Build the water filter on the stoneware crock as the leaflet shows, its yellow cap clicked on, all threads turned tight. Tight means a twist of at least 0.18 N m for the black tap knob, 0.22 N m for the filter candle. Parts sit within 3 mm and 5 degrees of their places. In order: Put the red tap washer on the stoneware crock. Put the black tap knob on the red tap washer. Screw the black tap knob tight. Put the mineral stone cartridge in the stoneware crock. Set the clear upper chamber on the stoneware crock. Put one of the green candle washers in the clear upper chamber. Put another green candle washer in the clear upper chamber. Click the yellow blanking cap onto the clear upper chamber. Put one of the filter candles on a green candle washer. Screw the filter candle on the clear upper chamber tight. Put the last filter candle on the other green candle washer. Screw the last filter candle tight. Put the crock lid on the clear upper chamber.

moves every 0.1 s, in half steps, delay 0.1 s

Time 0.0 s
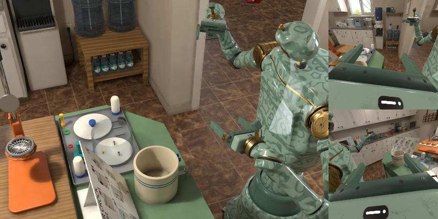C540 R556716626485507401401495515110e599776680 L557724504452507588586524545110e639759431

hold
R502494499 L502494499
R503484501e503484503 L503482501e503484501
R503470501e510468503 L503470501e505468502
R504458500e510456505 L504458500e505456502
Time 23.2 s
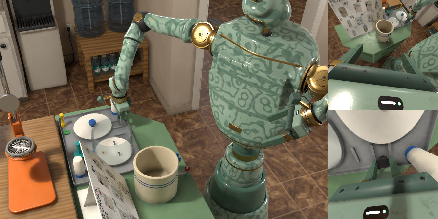C540 R458809597500600501458500591032e482705644 L582707474430567525535500594110e686702460

hold
R500476500500498500500
R504452499500494500500
R524442485500474500500
R548442469499454498500
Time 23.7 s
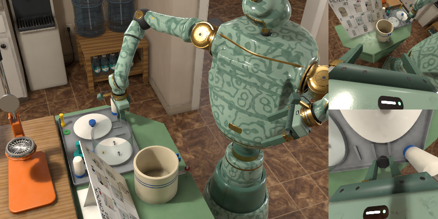C540 R458804597500600501456499590032e483702646 L582707474430567525535500594110e685702460

R569456455501448497500
R581472444501448497500
R586484440499448498500
R586488440499448498500
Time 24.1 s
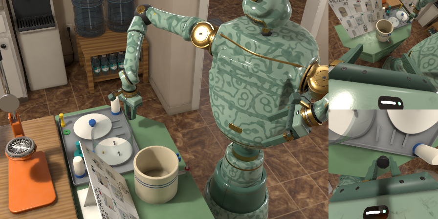C540 R472794587500600501426499568032e484699647 L582707474430567525535500594110e685702460

R586488440499450498500
R588488437499450498500
R584488432502448499500e477560445
R578486428502448499500
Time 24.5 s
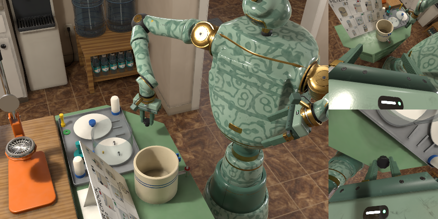C540 R492791574500600500406500534032e481709641 L582707474430567525535500594110e685702460

R572486424500450500500
R570488420499450498500
R565486416499450498500
R559486412502450499500
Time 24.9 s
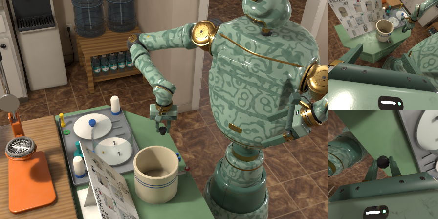C540 R508788558500600500400500494032e476723622 L582707474430567525535500594110e686702460

R555486409500450500500
R554486409499450498500
R554484409499450498500
R551484413500452500500
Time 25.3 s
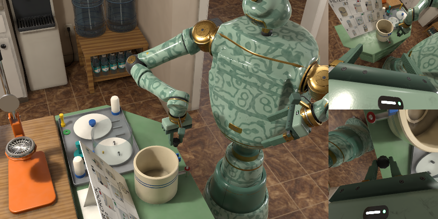C540 R521785538500600500410500456032e477732596 L582707474430567525534500594110e685702460

R542488429500462500500
R530492450497472499500
R514496475497486499500
hold
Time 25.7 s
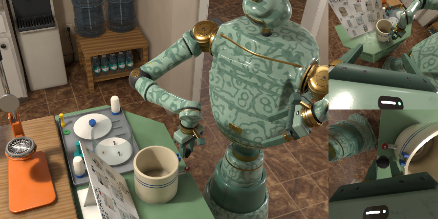C540 R530782522500600500427500431032e482734576 L582707473430567526535500594110e685702460

R501498502
R501498502500500500500
hold
R499502498
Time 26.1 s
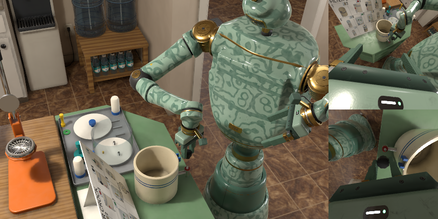C540 R530782521500600500428500430032e482734575 L582707474430567526535500594110e686702460

R501514487
R502526476
R501530480
R501524491
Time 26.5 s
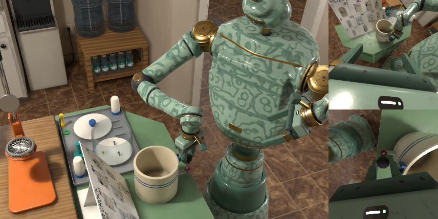C540 R531786518500600501428500430032e484736574 L582707474430567525534500594110e686702460

R500512500
R501504502500498500500
hold
hold
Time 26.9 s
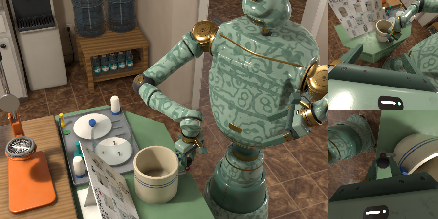C540 R531789517500600500429500430032e486738574 L582707474430567525535500594110e686702460

hold
R500504500
R500508500500502500500
R500510500
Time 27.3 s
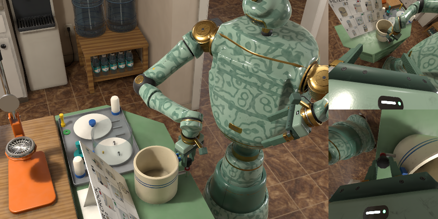C540 R531790517500600500429500430032e486738574 L582707474430567525535500594110e686702460

R501510502
R501508502
R500500500
hold
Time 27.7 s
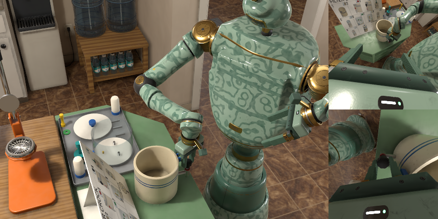C540 R531791517500600500428500430032e486739574 L582707474430567525535500594110e686702460

hold
R501500502
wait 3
R499502503
R500506504
R500508504
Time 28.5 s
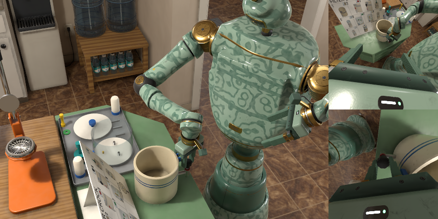C540 R531791517500600500428500430032e486739574 L582707474430567525535500594110e686702460

R500500500500500500500
hold
hold
hold
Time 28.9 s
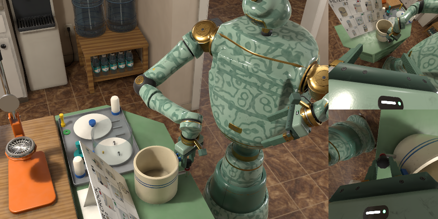C540 R531791517500600500428500430032e486739574 L582707474430567525535500594110e686702460

hold
R500498500
hold
R501500502
R501502502500498500500
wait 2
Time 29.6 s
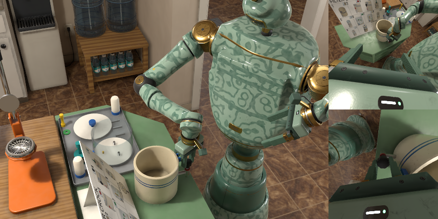C540 R531791517500600500429500430032e486739575 L582707474430567525535500594110e686702460

R503500501
R504500500
R503500501
R503500503
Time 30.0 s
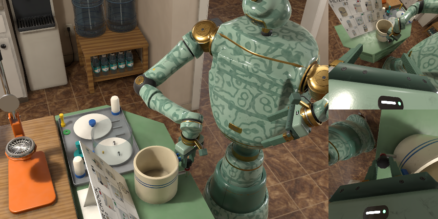C540 R531791517499600500429500430032e486739574 L582707474430567526535500594110e686702460

hold
R501500504
R500500504
hold
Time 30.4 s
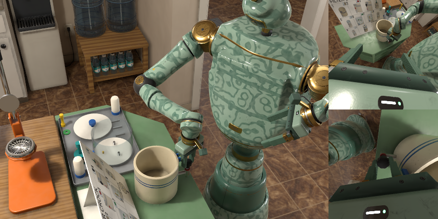C540 R531791517500600499429499430032e486739575 L582707474430567526535500594110e686702460

R497500503
R496500501
R497498499
hold
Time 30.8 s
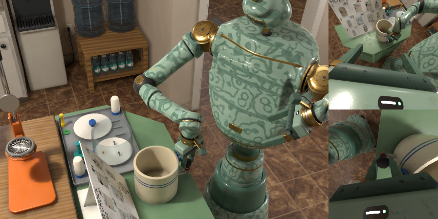C540 R530791517500600500429500430032e486739575 L582707474430567525535500594110e686702460

R499500498
R501500497
hold
R502500499
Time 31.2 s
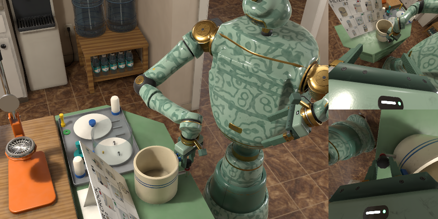C540 R530791517500600500429500430032e486739575 L582707474430567525535500594110e686702460

R503500501
R501498502
hold
R501500502
R501500502
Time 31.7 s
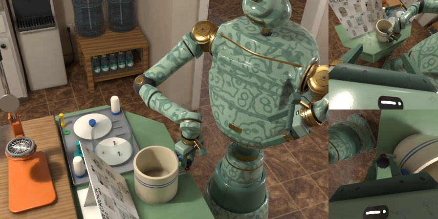C540 R531791517500600500429500430032e486739575 L582707474430567526535500594110e686702460

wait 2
R500502500
R500506500
R501506502
R501506502
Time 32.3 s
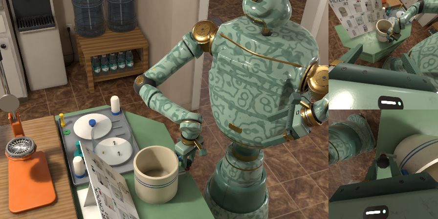C540 R531792517500600500429500430032e486740575 L582707474430567525535500594110e686702460

hold
hold
hold
R501500502500544500500
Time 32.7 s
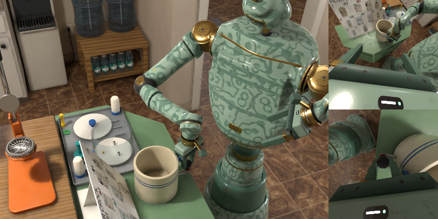C540 R531793517500600500429500430032e486740575 L582707474430567526535500594110e686702460

R501502502500586500500
R500502500498598501500
R500502500498600501500e501500502
R498502501498602501500
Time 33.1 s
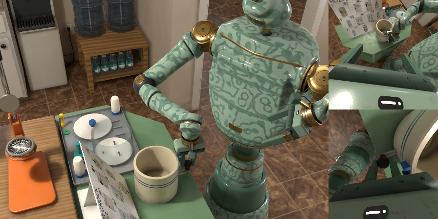C540 R531793517500600500401500483032e486739575 L582707474430567525535500594110e686702460

R498502501499602503500
R498502501499600503500
R498502501499600503500
R498502501499602503500e499500498
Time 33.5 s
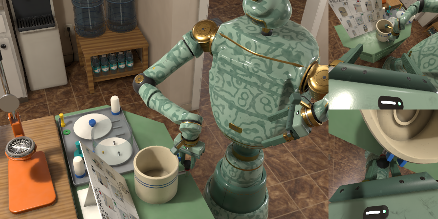C540 R531793517501600500418501557032e485738575 L582707474430567526535500594110e686702460

R497502503499600503500
R497502503499600503500
R497502503501600502500
R497502503501600502500
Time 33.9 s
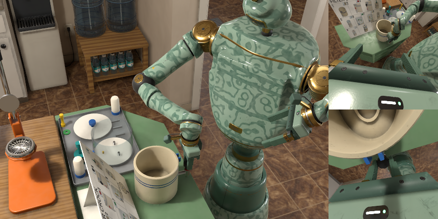C540 R531793517501600500482500598032e485737574 L582707473430567525534500594110e686702460

R497502503501602502500
R497502503501602502500e501498497
R498502505501600504500
R498502505501600504500
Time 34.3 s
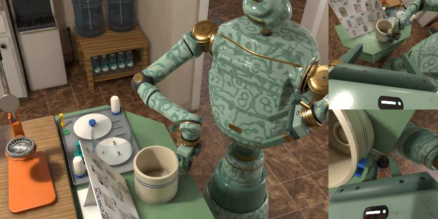C540 R531793517501600500556500583032e484736574 L582707474430567526535500594110e686702460

R500502504501600502500
R500502504499600503500
R500502504499602503500e500500500
R500502504499602503500
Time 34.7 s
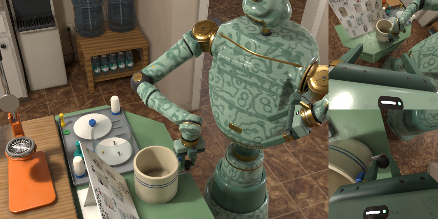C540 R531793517501600500598499520032e484734573 L582707474430567526535500594110e686702460

R500502504499600503500
R500502504501600504500
R501502504501600504500
R501502504501600504500e500500496
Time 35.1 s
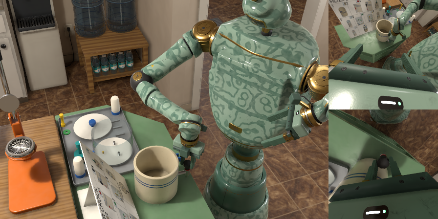C540 R531793517501600500584499445032e483733573 L582707474430567526535500594110e686702460

R501502504501594502500
R501502502501558502500
hold
hold
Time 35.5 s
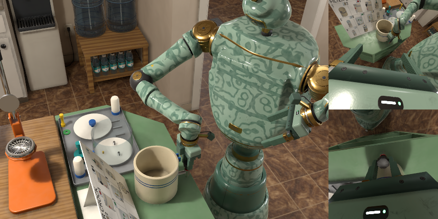C540 R531793517501600499543499410032e483733573 L582707474430567525535500594110e686702460

hold
R500500500500500500500
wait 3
R500500500500500500510
R500500500500500500506
hold
